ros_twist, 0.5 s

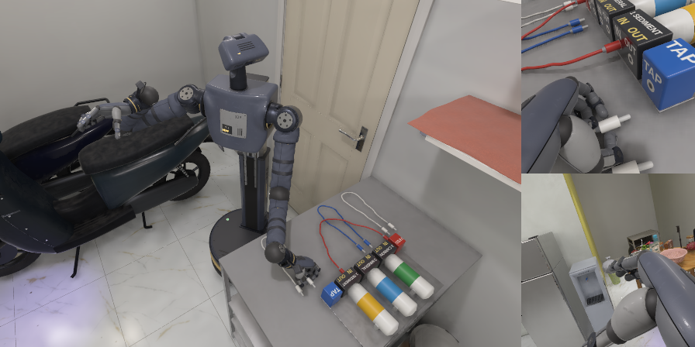R 494 -316 499, 88 17 -43, 34 -87 35, 96, tips 15 -12 123, 21 106 124, 4 106 125, -13 107 122, -28 104 102. L 491 473 -4, 25 35 -90, 81 -58 0, 10, tips 18 -29 106, 17 -65 108, 7 -44 74, -10 -40 66, -21 -39 60. Camera 1071 480 1058, -69 -26 -67, -36 93 1

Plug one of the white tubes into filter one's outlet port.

right_twist: {linear: {x: 0.000, y: 0.000, z: 0.000}, angular: {x: 0.00, y: 0.00, z: 0.00}}
right_gripper: {position: 0.096}
right_thumb: {thumb_x: 0.000, thumb_y: 0.000, thumb_z: 0.000}
right_index: {index_x: 0.000, index_y: 0.000, index_z: 0.000}
right_middle: {middle_x: 0.000, middle_y: 0.000, middle_z: 0.000}
right_ring: {ring_x: 0.000, ring_y: 0.000, ring_z: 0.000}
right_little: {little_x: 0.000, little_y: 0.000, little_z: 0.000}
left_twist: {linear: {x: 0.000, y: 0.000, z: 0.000}, angular: {x: 0.00, y: 0.00, z: 0.00}}
left_gripper: {position: 0.003}
left_thumb: {thumb_x: 0.000, thumb_y: -0.009, thumb_z: 0.000}
left_index: {index_x: 0.002, index_y: 0.013, index_z: 0.000}
left_middle: {middle_x: 0.000, middle_y: 0.000, middle_z: 0.000}
left_ring: {ring_x: 0.000, ring_y: 0.000, ring_z: 0.000}
left_little: {little_x: 0.000, little_y: 0.000, little_z: 0.000}
